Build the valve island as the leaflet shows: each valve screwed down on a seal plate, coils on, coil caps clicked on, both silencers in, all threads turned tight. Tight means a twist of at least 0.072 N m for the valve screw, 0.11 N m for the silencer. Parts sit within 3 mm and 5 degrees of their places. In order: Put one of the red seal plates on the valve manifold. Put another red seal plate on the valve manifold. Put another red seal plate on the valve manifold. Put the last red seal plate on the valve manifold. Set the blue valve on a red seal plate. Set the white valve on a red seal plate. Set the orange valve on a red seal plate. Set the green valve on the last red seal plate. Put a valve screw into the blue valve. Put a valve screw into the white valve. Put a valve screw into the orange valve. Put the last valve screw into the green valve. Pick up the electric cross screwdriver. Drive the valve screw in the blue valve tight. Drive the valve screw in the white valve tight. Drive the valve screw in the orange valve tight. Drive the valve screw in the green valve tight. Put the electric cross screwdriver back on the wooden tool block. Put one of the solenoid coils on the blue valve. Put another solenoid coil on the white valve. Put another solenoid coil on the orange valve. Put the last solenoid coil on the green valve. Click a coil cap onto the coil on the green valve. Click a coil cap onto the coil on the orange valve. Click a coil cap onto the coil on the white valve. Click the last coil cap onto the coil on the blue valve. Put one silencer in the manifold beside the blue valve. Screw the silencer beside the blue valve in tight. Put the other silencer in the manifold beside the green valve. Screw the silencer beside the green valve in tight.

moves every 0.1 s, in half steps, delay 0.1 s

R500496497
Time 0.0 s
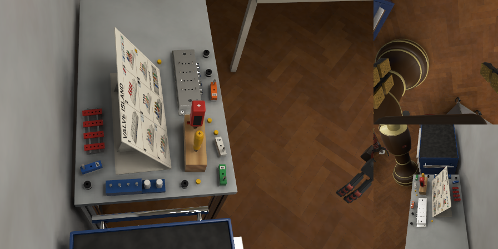C563 R650769341500600500570500571132e649624268

B501499501
B502495503
B504490506
B507484510
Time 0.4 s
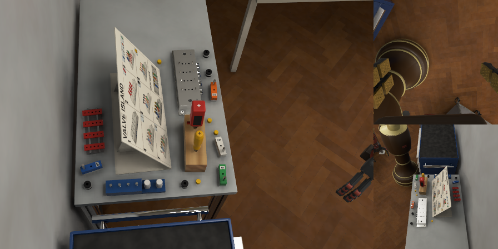C563 R649769343500600500570500572132e649624271

B509479514
B511474517
B513470519
B516465522
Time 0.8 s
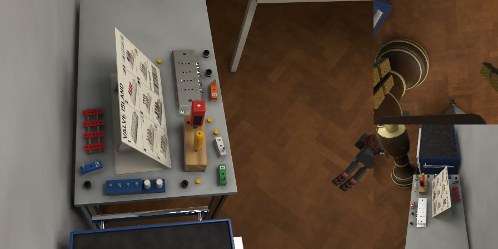C563 R647769353500600500566500575132e651624281

B518461526
B520456529
B521452531
B523449533
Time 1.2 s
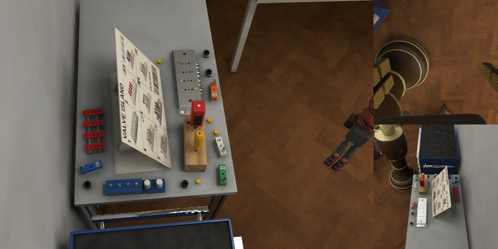C563 R642769369500600500561500579132e651624294

B525446535
B527442537
B528440539
B529438541
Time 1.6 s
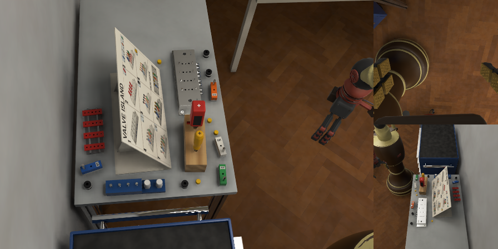C563 R632769394500600500551500586132e650624324

B530435542
B531433543
B531433544
B532432545
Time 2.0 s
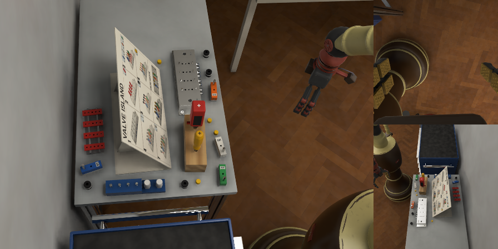C563 R619769420500600500539500592132e645624352

B532432545
B532432544
B532432544
B532432544
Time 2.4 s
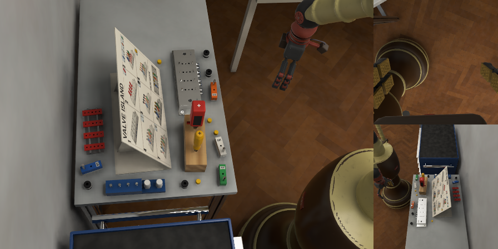C563 R601769444500600500527500596132e635624380

B531433544
B530435542
B529437541
B528439540
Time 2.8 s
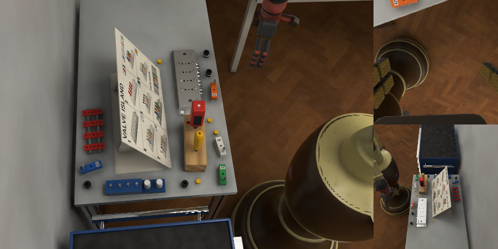C563 R584769462500600500516500599132e627624400

B527442538
B526445536
B524448534
B522451531
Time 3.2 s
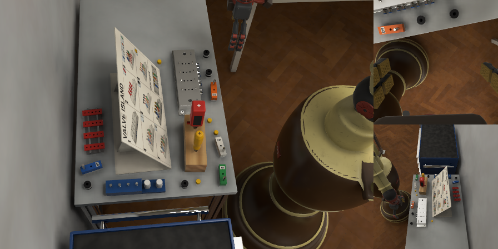C563 R564769478500600500504500600132e614624421

B520455529
B518460526
B516464523
B514468521
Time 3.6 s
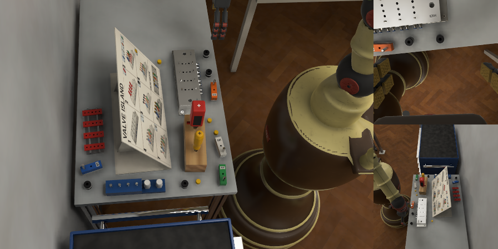C563 R549769489500600500496500600132e603624437

B512473518
B510478514
B508483511
B505488508
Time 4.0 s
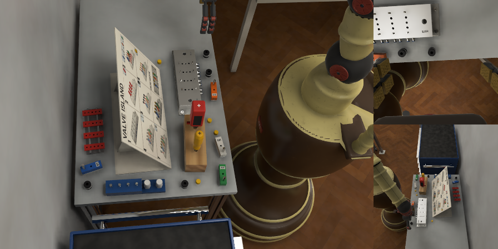C563 R538769495501600500491500600132e594624447

B502494504
hold
hold
hold
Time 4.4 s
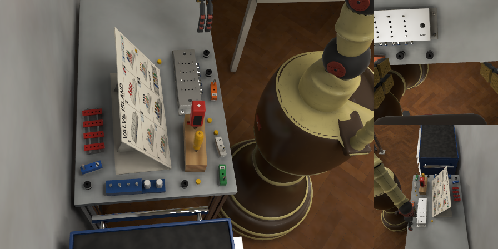C563 R537769495500600500490500600132e593624448

hold
R492482494500500500460
R480462482500500500460
R460446463500500500460
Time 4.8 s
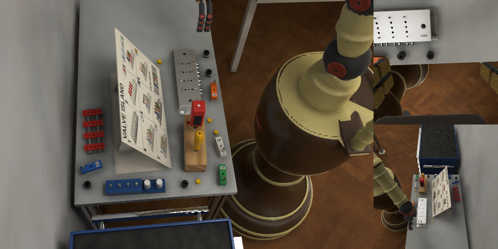C563 R535766494500600500490500600132e593623447

R440442446500498500500
R426444439
R421452435498498501460
R420458437498498501460
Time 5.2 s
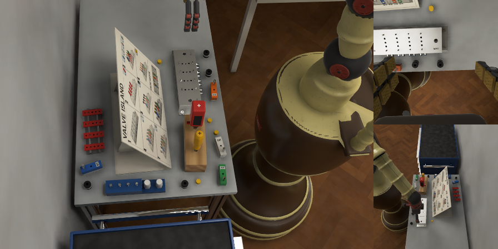C563 R523756484501600501489500599116e592621441

R418462435498498501460
R419464432498498501460
R420468431498498501460
R417472431498498501460
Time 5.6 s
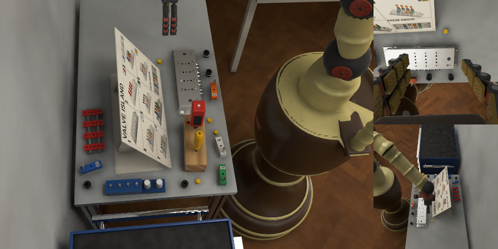C563 R502748468501600500488500599075e584622434

R416476432498498501460
R416482432498498501465
R414484431
R416490429500498503500
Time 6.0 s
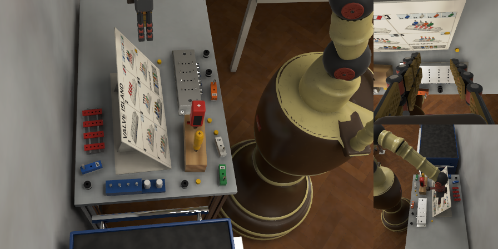C563 R484744453501600500487500599038e574626429

R416496429
R417502431
R417508431498498501500
R417520434
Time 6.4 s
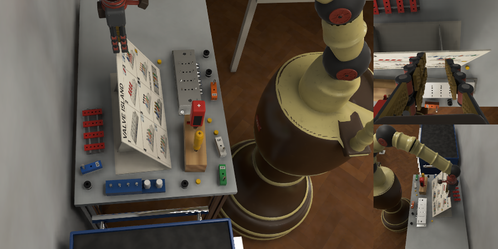C563 R465745438501600500485500599030e561634424

R420530434500498503500
R426546439500498503500
R431556445
R443574453
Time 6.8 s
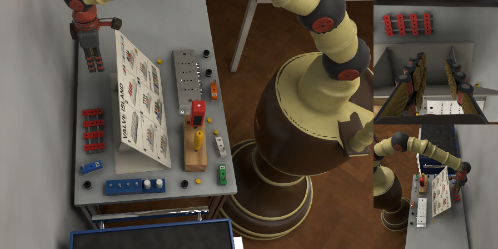C563 R450753426501600501484500599030e550644420

R454586463500498503500
R470598476
R484604487
R496608495
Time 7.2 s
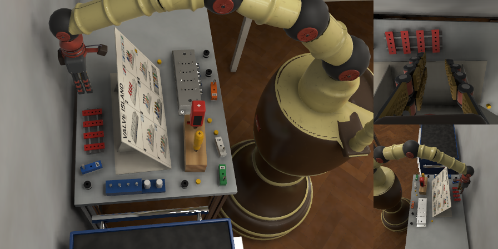C563 R440775419501600501484500599030e537663416

R500610500
R503608503
R503602503
R504580505
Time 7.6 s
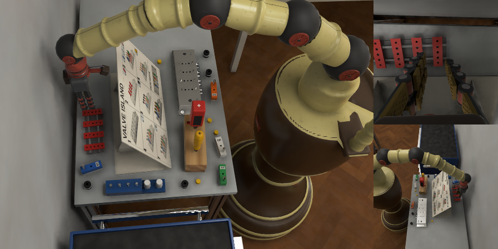C563 R440798418501600500484500599030e532676416

R505558503
R504526502
R504506502
hold
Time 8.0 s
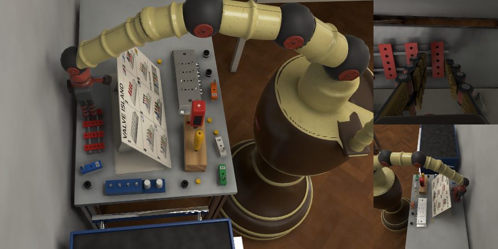C563 R440806418500600500484500599030e530681416

hold
hold
hold
R503494500
hold
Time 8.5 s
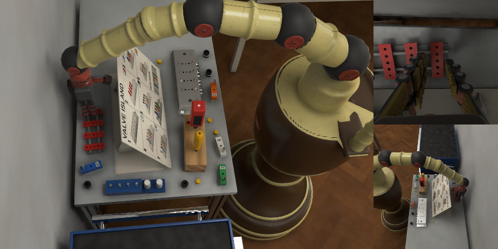C563 R440806419500600500484500599030e530681416

R504494502
hold
hold
hold
R504514502
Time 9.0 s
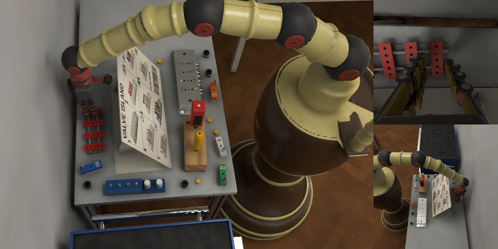C563 R440806419500600500484500599030e530680416

R505532503498502501500
R505534503
R503520503
R501506502
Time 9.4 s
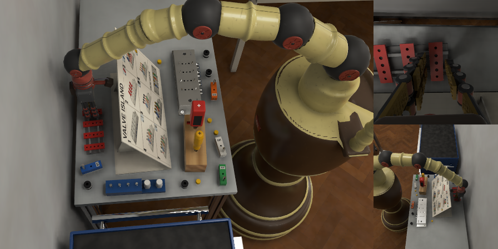C563 R441812419500600500485500599030e529684417

hold
hold
R504498499500500500489
hold
hold
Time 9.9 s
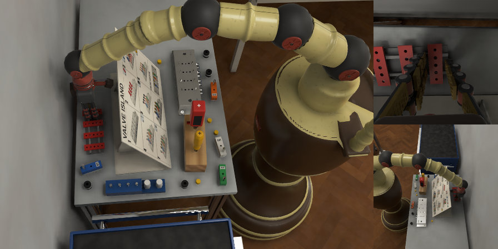C563 R441813419500600500485500599030e529685417

hold
hold
hold
hold
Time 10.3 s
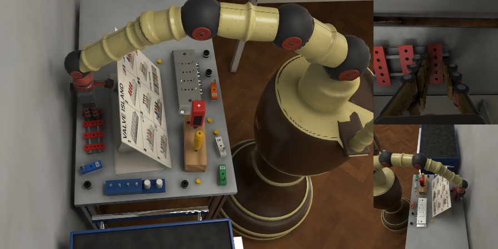C563 R441813419500600500485500599022e529685417

R501496502500500500496
hold
hold
hold
hold
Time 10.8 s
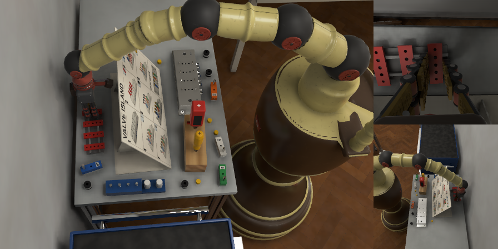C563 R441813419500600500485500599022e529685417

hold
R503472500
R503444500
R503412500
R504396499
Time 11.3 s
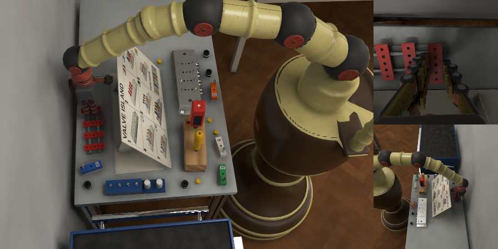C563 R441806419499600500485500599022e530681417

R503384500
R503384500
R506386501
R510386502
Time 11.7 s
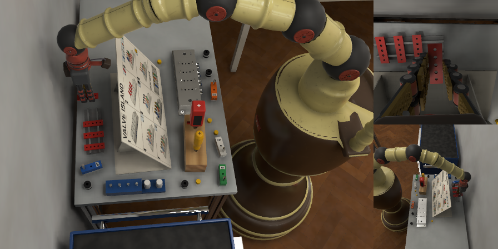C563 R441780419499600500484500599022e537664416

R521386506
R533388509
R547394513
R561404517
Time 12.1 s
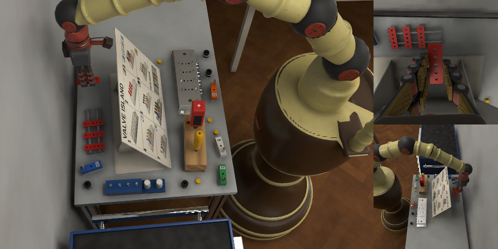C563 R447757421499600500484500599022e547649417

R577424522500502497500
R591444526
R603468527500502497500
R607488529
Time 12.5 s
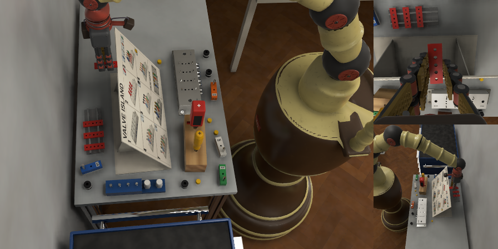C563 R465745426499600500486500599022e563633419

R608510530499502498500
R605522530
R604536529500502497500
R600544527
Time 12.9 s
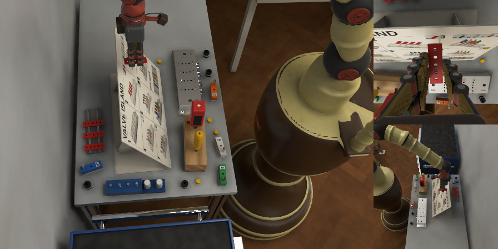C563 R485748432499600499487501599022e574626421

R596554525502502499500
R590558524
R586564523502502499500
R582568521
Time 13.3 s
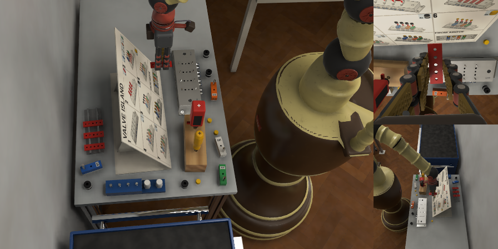C563 R507763438499600500488500599022e584623423

R578576519500502500500
R572580518500502500500
R564586518e468528521
R557592515e457536523
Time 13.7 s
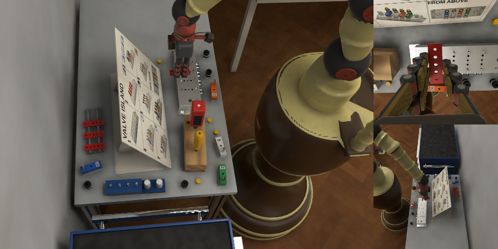C563 R522780442500600499489501599022e582626427

R543594511e451546522
R531588506e450550521
R517566502
R508542501
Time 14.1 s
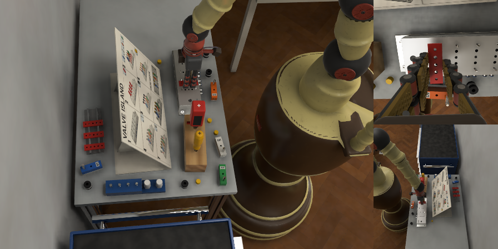C563 R528799444500600499489501599022e572636431

R503518500
R502502499500502500500
R502496499
R502496499500500500500
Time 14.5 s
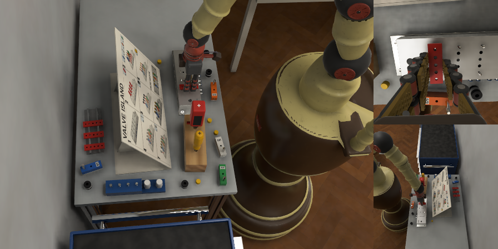C563 R529802444500600500490500600022e571637432

R502498499
R503502500
R504508502501500502500
R504512502
R503514500
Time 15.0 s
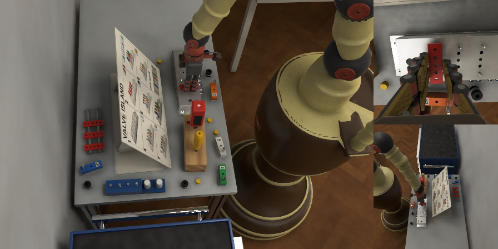C563 R529804444500600500490500599022e569639432

R502514499
R502514499
R503508500
hold
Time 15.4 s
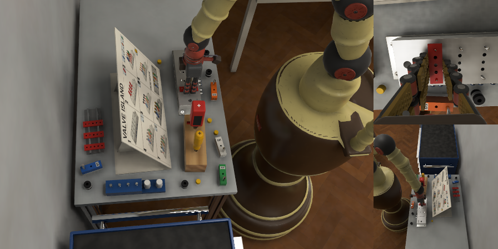C563 R529807444500600500490500599022e568641433

hold
R503500500500500500510
R503500500500500500505
hold
hold
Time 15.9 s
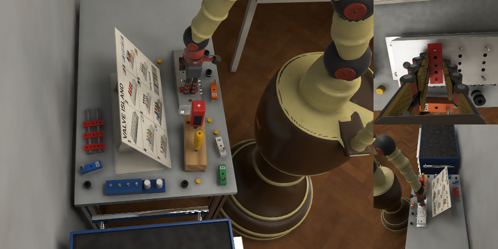C563 R529807444500600500490500600022e567641433

hold
hold
hold
hold
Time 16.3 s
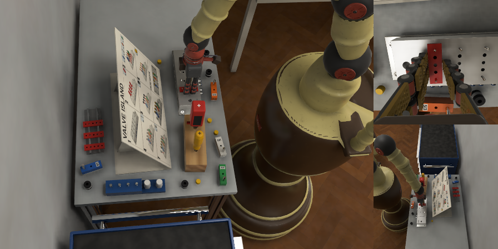C563 R529807444500600500490500600026e567641433

R503480497
R500456497501500502504
R495422497
R488402492
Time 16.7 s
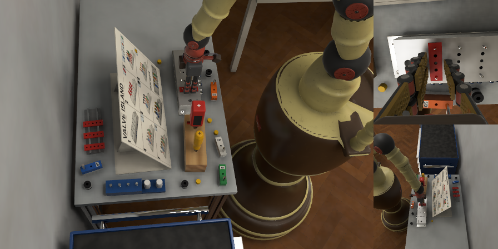C563 R528801444499600500490500599027e573635431

R474392488
R460394483499498498500
R448400481
R438406476
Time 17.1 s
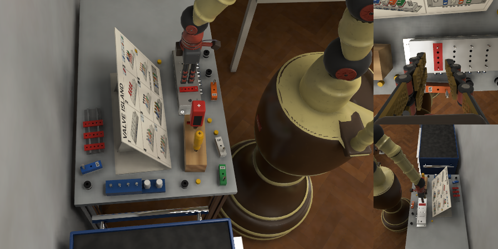C563 R522779441499600500489500599030e583625426

R433412472
R428418469
R421424467499498498500
R415430466
